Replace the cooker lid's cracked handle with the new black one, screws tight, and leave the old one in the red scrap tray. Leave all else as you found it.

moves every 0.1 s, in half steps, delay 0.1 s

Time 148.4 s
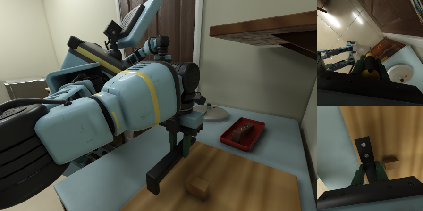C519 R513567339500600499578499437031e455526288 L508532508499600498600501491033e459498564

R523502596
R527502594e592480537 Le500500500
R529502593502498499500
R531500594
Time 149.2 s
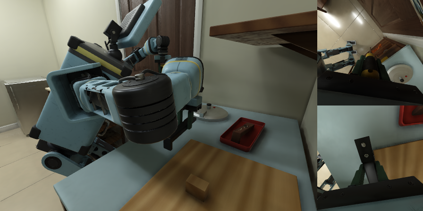C519 R526568380500600500579500438031e495520307 L508532508499600498600501491033e459498564

R529502593e566486579
R531502594
R533504593
R534508590
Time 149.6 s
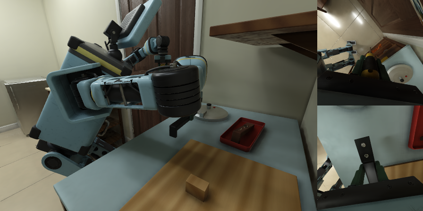C519 R532569401500600500579500438031e510517325 L508532508499600498600501491033e459498564

R539510588
R544514583
R543516577
R539514565
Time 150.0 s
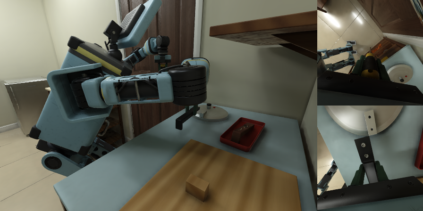C519 R541572420500600500579500438031e519518344 L508532508499600498600501491033e459498564

R530512547
R520508530
R509502513
hold
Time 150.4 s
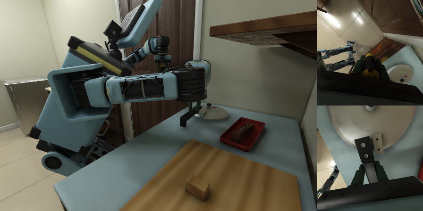C519 R547574429500600500578500438031e522520356 L508532508499600498600501491033e459498564

hold
hold
hold
R510500493
R521500485
